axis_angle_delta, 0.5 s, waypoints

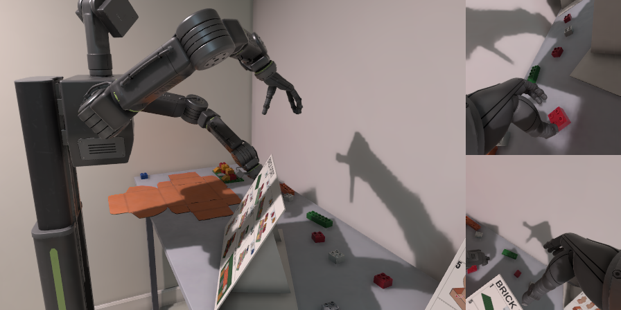R 557 -111 409, 0 0 -100, 100 0 0, 81, tips 13 -10 103, 18 89 104, 3 90 105, -11 90 102, -24 88 86. L 576 18 49, 0 0 -100, -84 54 0, 48, tips 12 -9 104, 20 -70 105, 5 -69 105, -8 -34 55, -18 -32 50. Base. Camera 150 -1095 570, 25 93 -27, 97 -26 0

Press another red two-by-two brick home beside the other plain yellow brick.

right position: 0.0 0.0 0.0; rotation: -0.62 0.79 0.04 0.1
left position: 0.0 0.2 -0.1; gripper: 4.9; thumb: 0.0 0.1 0.0; index: 0.0 0.0 0.0; middle: 0.0 0.0 0.0; ring: 0.0 0.0 0.0; little: 0.0 0.0 -0.1
base: 0.0 0.0 0.0
